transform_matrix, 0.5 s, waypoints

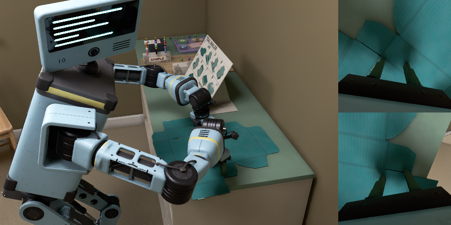R 554 -138 16, 13 6 -99, 44 -90 0, 50. L 561 83 16, 13 7 -99, 46 -89 0, 50. Base. Camera 232 -1115 918, 12 84 -53, 98 -17 -5
right matrix: 0.891 0.436 0.128 0.554 0.431 -0.900 0.061 -0.138 0.142 0.001 -0.990 0.016; gripper: 0.050
left matrix: 0.880 0.457 0.129 0.561 0.452 -0.890 0.066 0.083 0.145 0.000 -0.989 0.016; gripper: 0.050
base: 0.000 0.000 0.000

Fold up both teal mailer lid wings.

right matrix: 0.902 0.412 0.129 0.539 0.408 -0.911 0.057 -0.147 0.141 0.001 -0.990 0.012
left matrix: 0.895 0.428 0.123 0.553 0.423 -0.904 0.064 0.072 0.139 -0.006 -0.990 0.013
